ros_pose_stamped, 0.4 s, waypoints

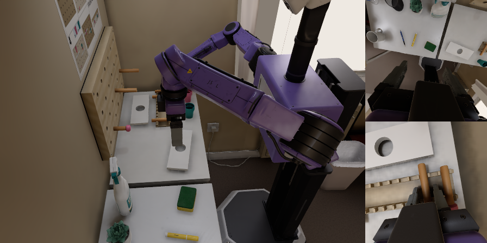R 507 -541 772, 43 0 -90, 0 -100 0, 37. L 458 185 1188, 0 0 -100, 0 -100 0, 94. Base. Camera 467 749 1723, -4 -74 -67, -100 7 -2
right_pose: {position: {x: 0.5072, y: -0.5405, z: 0.7723}, orientation: {x: 0.976, y: -0.002, z: 0.218, w: 0.002}}
right_gripper: {position: 0.0366}
left_pose: {position: {x: 0.4578, y: 0.1846, z: 1.1876}, orientation: {x: -1.000, y: 0.000, z: -0.001, w: 0.000}}
left_gripper: {position: 0.0940}
base: {forward: 0.0000, left: 0.0000, turn_left: 0.000}

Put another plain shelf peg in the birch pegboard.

right_pose: {position: {x: 0.5073, y: -0.5397, z: 0.7727}, orientation: {x: 0.977, y: -0.002, z: 0.214, w: 0.002}}
right_gripper: {position: 0.0000}
left_pose: {position: {x: 0.4578, y: 0.1847, z: 1.1875}, orientation: {x: -1.000, y: -0.001, z: 0.000, w: 0.000}}
